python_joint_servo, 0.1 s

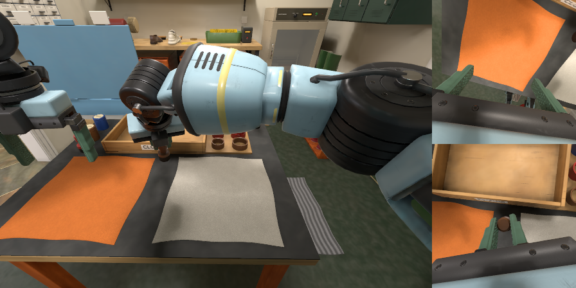R joints 141 -4 -99 66 -97 71 -120, 648 102 894, 48 12 -87, 24 -97 0, 23. L joints 153 47 -101 94 109 -98 47, 541 272 952, 0 0 -100, 0 -100 0, 110. Torso joints 261. Base. Camera 245 -7 1177, 81 -7 -59, -9 -100 0
right.servo_j([2.464, -0.070, -1.726, 1.154, -1.701, 1.234, -2.097])
right.gripper.move(0.023)
left.servo_j([2.676, 0.812, -1.760, 1.638, 1.908, -1.711, 0.820])
left.gripper.move(0.110)
torso.move(0.261)
base.move(0.000, 0.000, 0.000)

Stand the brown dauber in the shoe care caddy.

right.servo_j([2.524, -0.074, -1.675, 1.098, -1.645, 1.298, -2.167])
right.gripper.move(0.013)
left.servo_j([2.675, 0.812, -1.760, 1.637, 1.908, -1.711, 0.819])
